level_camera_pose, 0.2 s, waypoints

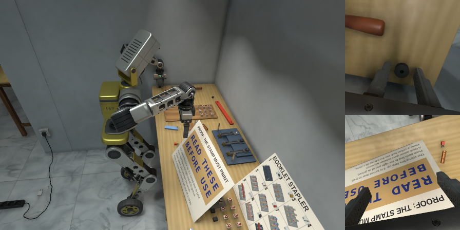R 78 685 765, 0 100 0, -11 0 99, 110. L -79 979 1643, 0 100 0, -99 0 -13, 39. Base. Camera 1009, 2 63 78, 100 -4 0
R520671441500600500489500599110 L480745661500600500401500487039 B500500500

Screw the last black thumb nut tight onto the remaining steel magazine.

L480748661500600500401500487039
